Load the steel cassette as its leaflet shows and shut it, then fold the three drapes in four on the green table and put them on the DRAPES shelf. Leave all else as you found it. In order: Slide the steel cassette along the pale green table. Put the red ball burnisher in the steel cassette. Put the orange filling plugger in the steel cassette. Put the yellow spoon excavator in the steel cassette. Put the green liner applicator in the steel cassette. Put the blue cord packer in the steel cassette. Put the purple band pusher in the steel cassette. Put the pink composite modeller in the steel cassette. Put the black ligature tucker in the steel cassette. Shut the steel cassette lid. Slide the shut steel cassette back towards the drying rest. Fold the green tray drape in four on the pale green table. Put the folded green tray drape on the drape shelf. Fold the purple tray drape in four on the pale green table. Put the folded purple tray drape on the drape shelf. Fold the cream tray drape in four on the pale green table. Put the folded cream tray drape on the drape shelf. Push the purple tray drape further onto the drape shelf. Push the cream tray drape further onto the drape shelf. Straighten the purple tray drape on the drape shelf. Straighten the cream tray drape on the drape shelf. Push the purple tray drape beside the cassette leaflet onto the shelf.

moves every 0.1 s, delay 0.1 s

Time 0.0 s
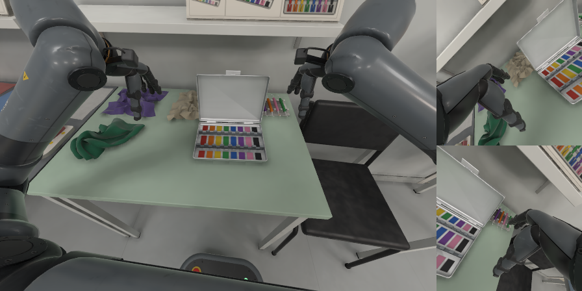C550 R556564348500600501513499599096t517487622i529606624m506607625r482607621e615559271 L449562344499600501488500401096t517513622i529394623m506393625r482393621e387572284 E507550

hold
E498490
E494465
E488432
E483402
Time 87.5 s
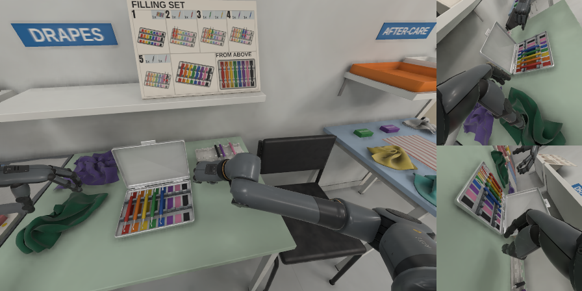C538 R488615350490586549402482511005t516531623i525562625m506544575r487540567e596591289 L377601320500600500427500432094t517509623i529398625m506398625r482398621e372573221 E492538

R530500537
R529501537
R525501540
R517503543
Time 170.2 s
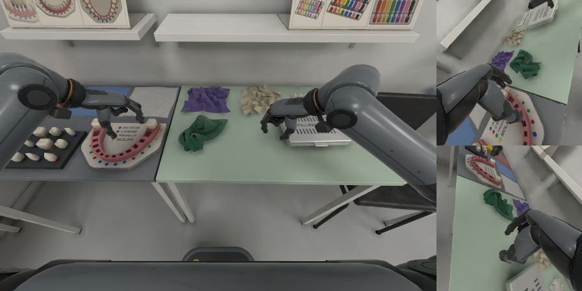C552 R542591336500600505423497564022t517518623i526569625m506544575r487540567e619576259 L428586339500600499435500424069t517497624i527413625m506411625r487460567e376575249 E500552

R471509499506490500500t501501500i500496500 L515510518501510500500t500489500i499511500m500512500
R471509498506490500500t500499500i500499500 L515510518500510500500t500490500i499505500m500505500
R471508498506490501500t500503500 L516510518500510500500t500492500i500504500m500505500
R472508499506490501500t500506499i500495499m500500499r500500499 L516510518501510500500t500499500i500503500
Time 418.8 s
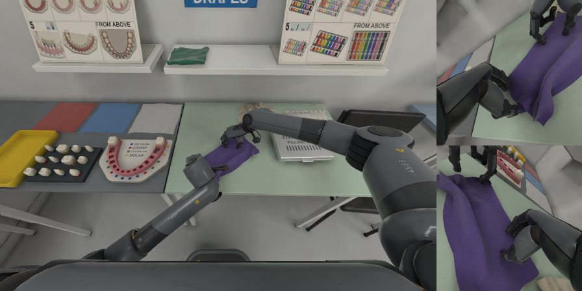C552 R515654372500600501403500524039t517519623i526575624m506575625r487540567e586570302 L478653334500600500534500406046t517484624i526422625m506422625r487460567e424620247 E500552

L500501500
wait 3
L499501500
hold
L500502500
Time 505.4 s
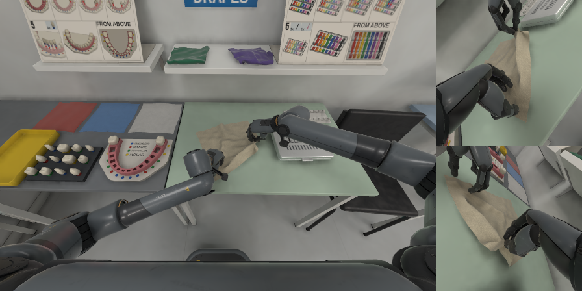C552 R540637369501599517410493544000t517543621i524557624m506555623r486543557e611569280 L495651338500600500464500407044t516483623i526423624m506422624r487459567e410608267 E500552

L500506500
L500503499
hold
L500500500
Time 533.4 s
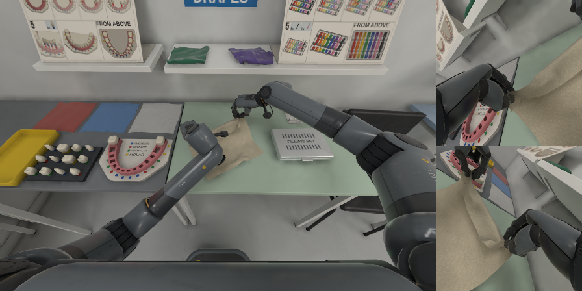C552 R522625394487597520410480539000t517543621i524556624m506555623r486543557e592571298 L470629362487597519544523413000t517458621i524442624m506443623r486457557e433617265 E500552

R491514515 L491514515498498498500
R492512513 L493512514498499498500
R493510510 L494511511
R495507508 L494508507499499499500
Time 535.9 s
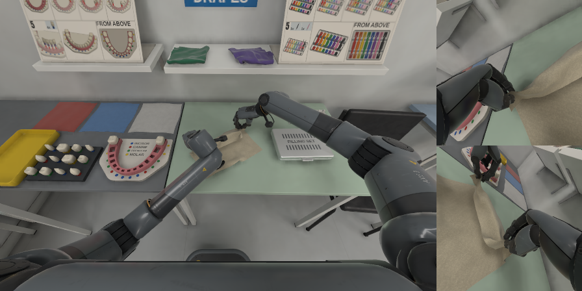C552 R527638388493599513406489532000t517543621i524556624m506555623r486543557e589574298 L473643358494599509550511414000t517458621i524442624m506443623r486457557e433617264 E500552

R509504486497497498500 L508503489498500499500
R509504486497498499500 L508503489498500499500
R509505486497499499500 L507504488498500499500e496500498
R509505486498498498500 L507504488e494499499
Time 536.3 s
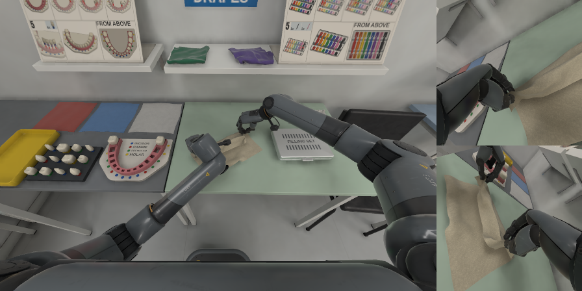C552 R531640382495599509405492529000t517543621i524556624m506555623r486543557e594574295 L476644353496600506550507414000t517458621i524442624m506443623r486457557e435618261 E500552

R509505486498498498500 L507504489499500499500e494499500
R508505486497498499500 L508505488498500499500e497500498
R509505487497499499500 L507504489498500499500
R508504488498499499500 L507504490
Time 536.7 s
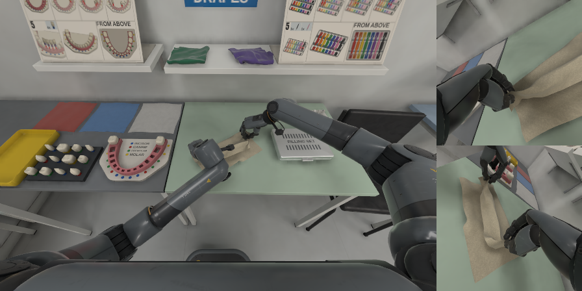C552 R535642376497600505404495527000t517543621i524556624m506555623r486543557e598574292 L480646348497600504550505414000t517458621i524442624m506443623r486457557e432618261 E500552

R507504489498499499500 L505503492499500499500
R505502493499499499500 L504501494
R502501496499499499500 L503501496
R501501498
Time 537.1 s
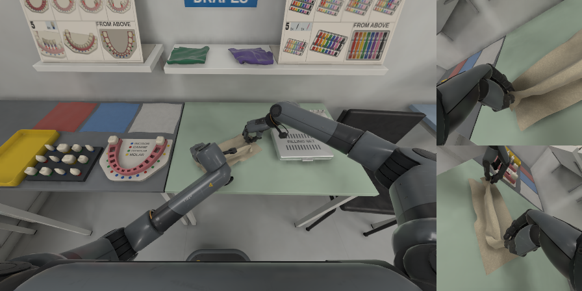C552 R537644372498600503403497526000t517543621i524556624m506555623r486543557e600574290 L482647345498600503550504414000t517458621i524442624m506443623r486457557e433619259 E500552

hold
hold
L500500499
hold
R500500500501499499500 L500500500
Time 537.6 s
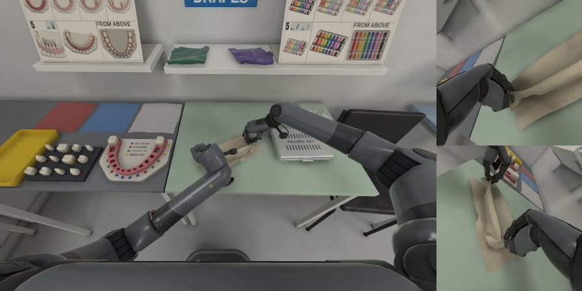C552 R538644372498600503403498525000t517543621i524556624m506555623r486543557e600574290 L482648344498600503550504414000t517458621i524442624m506443623r486457557e433619259 E500552

R501500500501499498500 L501500501
R502499501501498496500 L502500502499500499500
R502499501502497495500 L503499502
R502500502503496493500 L504499502e501498507
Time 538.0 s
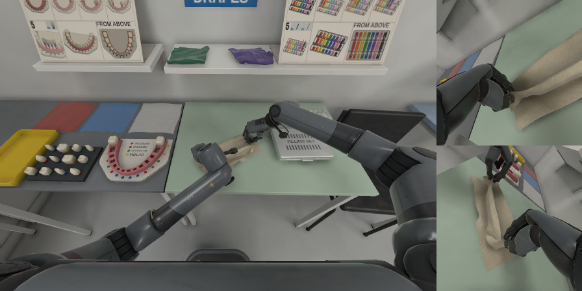C552 R538644372503600505403501523000t517543621i524556624m506555623r486543557e600573290 L483648345499600502550502414000t517458621i524442624m506443623r486457557e434619259 E500552

R503500502503495492500 L505500503499500500500e498497510
R503499502503495492500 L504500503e498496510
R503500502503495492500 L504499503e498497509
R504500502503495492500 L504499503499500499500e501498507
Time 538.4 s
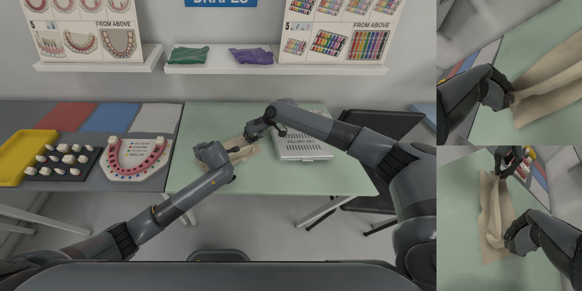C552 R540644373514599510402512516000t517543621i524557624m506555623r486543557e599571292 L485648346499600501550502414000t517458621i524442624m506443623r486457557e434618262 E500552

R503500502503495493500 L504500503e503499505
R503499502503496494500 L505499503
R502500501502497494500e499493503 L504499502
R502500501501497495500 L502500501499500500500
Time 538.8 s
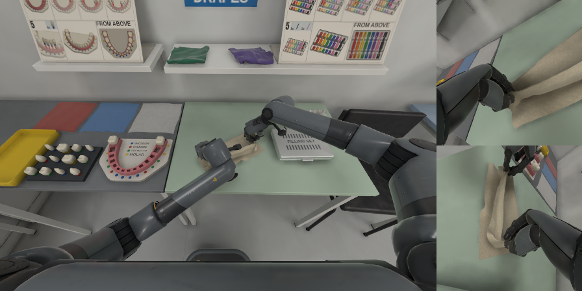C552 R542644374523596515403521511000t517544621i524557624m506555623r486543557e599570293 L487647348500600501550500414000t517458621i524442624m506443623r486457557e434617265 E500552

R501499501501498497500 L501500501
hold
hold
hold
R501500500 L500500499
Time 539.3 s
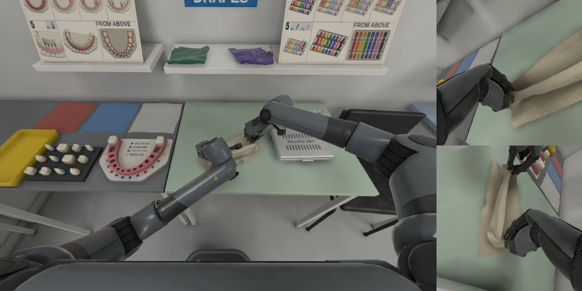C552 R542644374526595517404525509000t517544621i524557624m506555623r486543557e598568294 L487647348500600500550500414000t517458621i524442624m506443623r486457557e435617266 E500552

R502501499501501500500 L501501499
R502502497 L501502499
R503502496501502500500 L501502498
R504503495501503501500 L500503498
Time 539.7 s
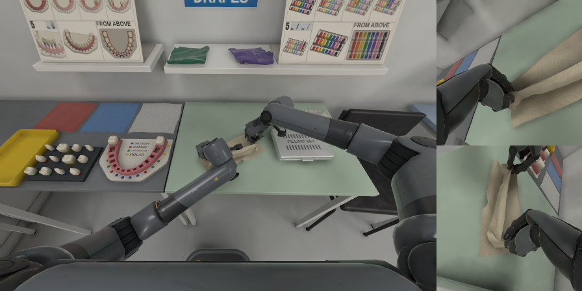C552 R543644374526595517404525510000t517543621i524557624m506555623r486543557e599569293 L487648348500600500550500414000t517458621i524442624m506443623r486457557e435617265 E500552

R504504495500503501500 L500503498501501499500
R503504495500503502500 L499504497
R502505496499504503500 L498504497500501500500
R500506497498505505500 L498503498
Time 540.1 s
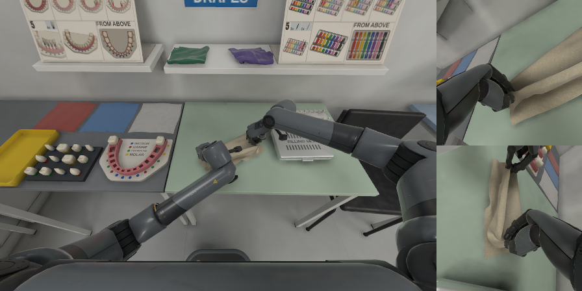C552 R545646371525595516404523515000t517543621i524557624m506555623r486543557e601569291 L487649346501600500550500413000t517458621i524442624m506443623r486457557e435618264 E500552

R498505499498505507500 L497503498500502500500
R497506499497504507500 L497503498500502500500
R497507499496504507500 L496503498500502500500
R496505500496505508500 L496503498
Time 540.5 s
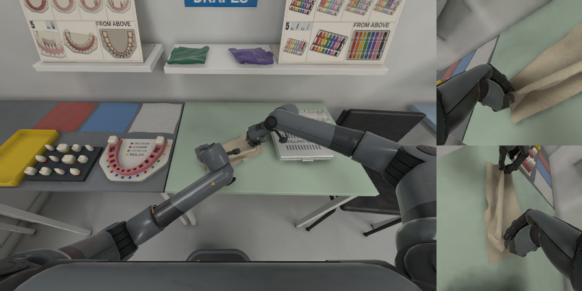C552 R543649371516598511403514521000t517544621i524557624m506555623r486543557e602571290 L486651346501600500547500412000t517458621i524442624m506443623r486457557e433618263 E500552

R496505500495506509500 L496503498500502500500
R496505500496505508500 L498502499
R497504500496504507500 L498501499500501500500
R498503500497503505500 L498501499500501500500
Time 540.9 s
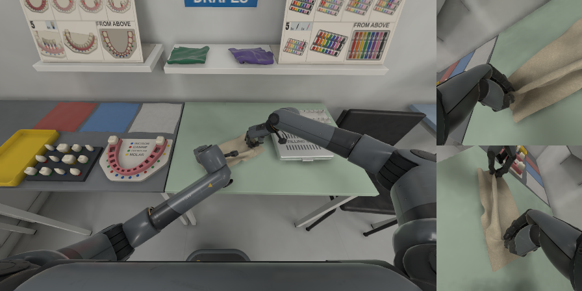C552 R541651371505600503404504528000t517543621i524557624m506555623r486543557e601574289 L485652345501600500545500411000t517458621i524442624m506443623r486457557e431618262 E500552

R499502500498502504500 L498501500
R499501500
hold
hold
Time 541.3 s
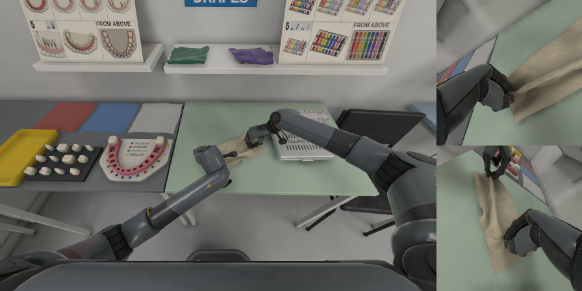C552 R541652371500600500405500530000t517543621i524556624m506555623r486543557e600576289 L484652345501600500544500410000t517458621i524442624m506443623r486457557e430618261 E500552

hold
R499499502 L499500501
R498500504 L498500503
R497500506 L496501506
R496500507 L495501507
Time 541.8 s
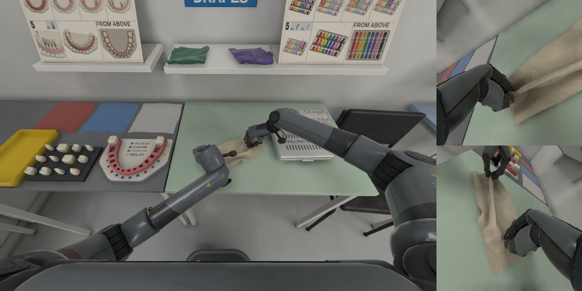C552 R540652372500600500405500530000t517543621i524556624m506555623r486543557e599576290 L484652346501600500545500410000t517458621i524442624m506443623r486457557e430618261 E500552

R496500508 L495500507
R496500508 L495500507
R497500506 L496500506
R497500504500500499500 L497500505
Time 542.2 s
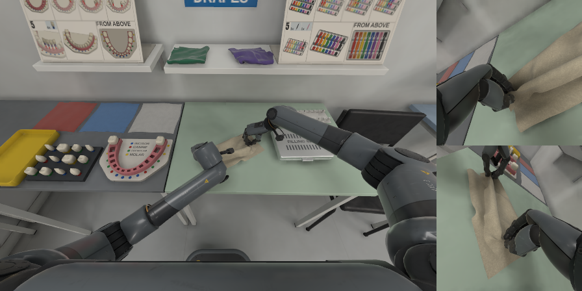C552 R538652375500600500405500530000t517543621i524556624m506555623r486543557e596577292 L481653349501600500545500411000t517458621i524442624m506443623r486457557e429617263 E500552

L499500502500500501500
R500500501 L500500500
R500500500
hold
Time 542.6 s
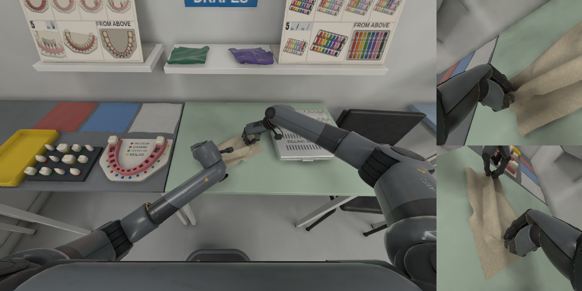C552 R538652376501600500405501530000t517543621i524556624m506555623r486543557e594577293 L481653350500600500545500410000t517458621i524442624m506443623r486457557e430617263 E500552

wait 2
R500500500498500499500 L500500500498500498500
R501499500496500498500 L500499500496501497500
R500499500493500496500 L499499500493501496500
R500499500491500495500 L499499500491500495500
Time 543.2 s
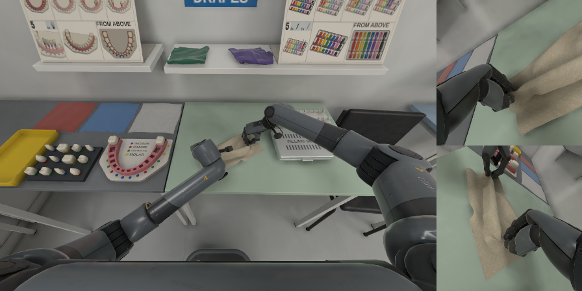C552 R538652376502600497405503530000t517543621i524556624m506555623r486543557e593576294 L481652350502600497544497410000t517458621i524442624m506443623r486457557e430617264 E500552

R501499500489500493500 L499499500489500493500
R501499500488500492500 L500498499487500492500
R501499498489500493500 L501498498488500493500e504498507
R503499496490500494500 L502498496490500494500
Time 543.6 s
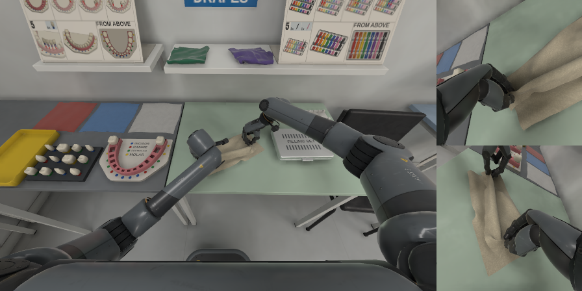C552 R539651375511598482406516529000t517543621i524557624m506555623r486543557e586575300 L481652349512597481543478412000t517458621i524442624m506443623r486457557e432617265 E500552

R504499495493500495500 L503499494494500496500
R505499494496500497500 L505499493496500497500
R505500493497500498500 L505500493497500498500
R504500494498500498500 L504500494498500499500
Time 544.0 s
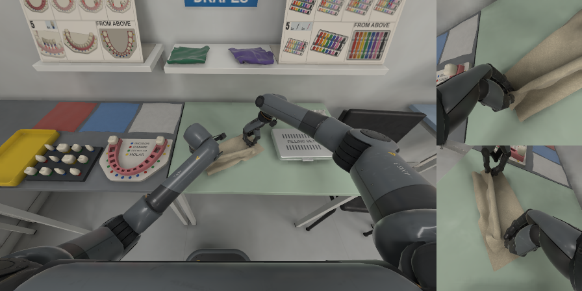C552 R540651373518594471407526526000t517544621i524557624m506555623r486543557e581573303 L483651346519594471541465416000t517458621i524442624m506443623r486457557e434616266 E500552

R502500496498500499500 L502500495
R502500497 L501500497499500500500
hold
hold
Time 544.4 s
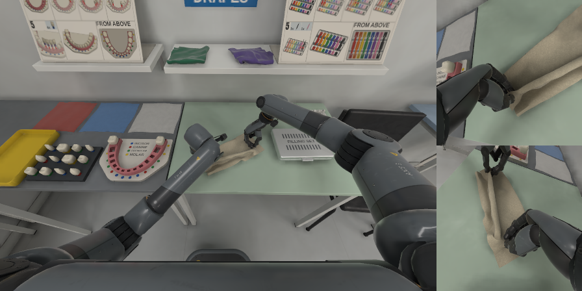C552 R542651371519593468407528525000t517544621i524557624m506555623r486543557e582573302 L484652344520593469541463416000t517458621i524442624m506443623r486457557e434617266 E500552

hold
L500499500
R499497501501500500500 L500497500501500500500
R498493502503500502500 L499494501502500501500
